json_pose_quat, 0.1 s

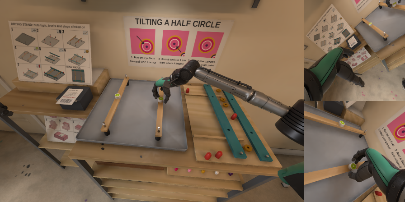R 559 -197 74, 0 0 -100, 87 50 0, 37, tips 15 21 124, 24 74 125, 7 73 125, -10 43 58, -22 42 53. L 398 323 218, 0 -1 -100, -93 37 0, 96, tips 15 12 123, 21 -106 124, 4 -106 125, -13 -107 122, -28 -104 102. Base. Head -15 38. Camera 122 -22 489, 70 -20 -68, -26 -97 2
{"right": {"position": [0.559, -0.197, 0.074], "rotation": [0.002, 0.500, 0.866, -0.001], "gripper": 0.037, "thumb": [0.015, 0.021, 0.124], "index": [0.024, 0.074, 0.125], "middle": [0.007, 0.073, 0.125], "ring": [-0.010, 0.043, 0.058], "little": [-0.022, 0.042, 0.053]}, "left": {"position": [0.398, 0.323, 0.218], "rotation": [0.004, 0.562, -0.827, 0.003], "gripper": 0.096, "thumb": [0.015, 0.012, 0.123], "index": [0.021, -0.106, 0.124], "middle": [0.004, -0.106, 0.125], "ring": [-0.013, -0.107, 0.122], "little": [-0.028, -0.104, 0.102]}, "base": [0.000, 0.000, 0.000], "head": [-0.263, 0.663]}

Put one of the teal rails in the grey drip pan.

{"right": {"position": [0.559, -0.197, 0.075], "gripper": 0.040, "thumb": [0.015, 0.019, 0.124], "middle": [0.007, 0.074, 0.125], "ring": [-0.010, 0.041, 0.062], "little": [-0.021, 0.039, 0.057]}, "head": [-0.265, 0.662]}
